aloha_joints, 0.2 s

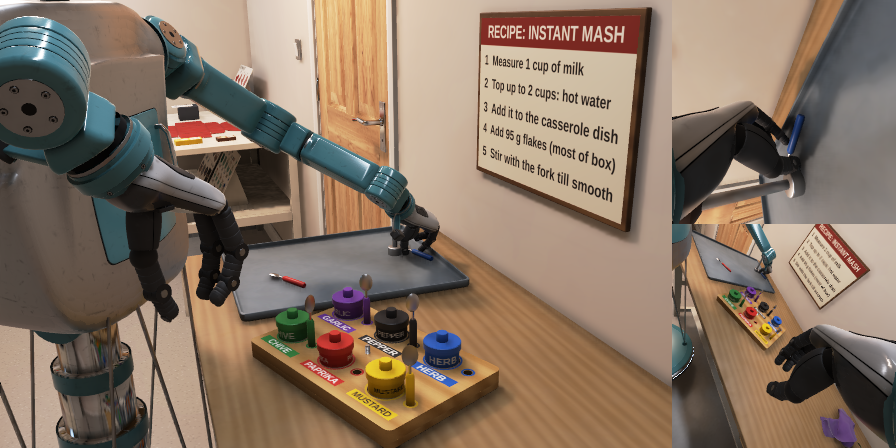R joints 80 90 -73 115 114 -62 -40, 378 -348 302, 0 1 -100, 50 87 0, 28, tips 15 26 125, 24 68 125, 6 69 125. L joints 37 50 -54 70 12 -69 58, 463 551 20, -28 41 -87, -82 -57 0, 12, tips 15 -28 124, 15 -66 126, 6 -44 75. Torso joints 383. Base. Camera 632 -823 530, -23 92 -31, 97 23 -5
[0.642, 0.879, -0.946, 1.223, 0.206, -1.205, 1.012, 0.13, 0.015, -0.028, 0.124, 0.015, -0.066, 0.126, 0.006, -0.044, 0.075, 1.395, 1.568, -1.274, 2.015, 1.991, -1.091, -0.694, 0.29, 0.015, 0.026, 0.125, 0.024, 0.068, 0.125, 0.006, 0.069, 0.125, 0.383, 0.000, 0.000, 0.000]

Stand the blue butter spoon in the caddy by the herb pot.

[0.688, 0.804, -0.929, 1.116, 0.207, -1.272, 1.037, 0.06, 0.015, -0.033, 0.123, 0.015, -0.061, 0.125, 0.006, -0.044, 0.073, 1.395, 1.565, -1.275, 2.011, 1.991, -1.091, -0.695, 0.29, 0.015, 0.025, 0.125, 0.024, 0.068, 0.125, 0.006, 0.069, 0.125, 0.383, 0.000, 0.000, 0.000]
